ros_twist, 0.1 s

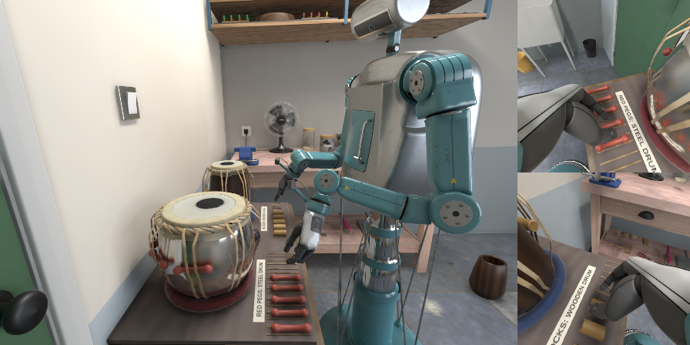R 385 -227 97, 48 25 -84, -9 -94 -33, 19, tips 15 24 124, 15 71 126, 6 44 74. L 382 254 122, 53 -27 -81, 7 -93 36, 11, tips 15 -28 125, 15 -65 126, 7 -43 74. Base. Camera 449 854 526, 1 -96 -27, -100 -1 -3

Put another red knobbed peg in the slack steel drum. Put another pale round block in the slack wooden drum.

right_twist: {linear: {x: -0.063, y: 0.023, z: -0.063}, angular: {x: -0.59, y: 0.37, z: 0.30}}
right_gripper: {position: 0.019}
right_thumb: {thumb_x: 0.000, thumb_y: 0.000, thumb_z: 0.000}
right_index: {index_x: 0.000, index_y: 0.000, index_z: 0.000}
right_middle: {middle_x: 0.000, middle_y: 0.000, middle_z: 0.000}
left_twist: {linear: {x: -0.032, y: -0.046, z: -0.089}, angular: {x: 0.60, y: 0.33, z: -0.25}}
left_gripper: {position: 0.011}
left_thumb: {thumb_x: 0.000, thumb_y: 0.000, thumb_z: 0.000}
left_index: {index_x: 0.000, index_y: 0.000, index_z: 0.000}
left_middle: {middle_x: 0.000, middle_y: 0.000, middle_z: 0.000}
cmd_vel: {linear: {x: 0.000, y: 0.000}, angular: {z: 0.00}}
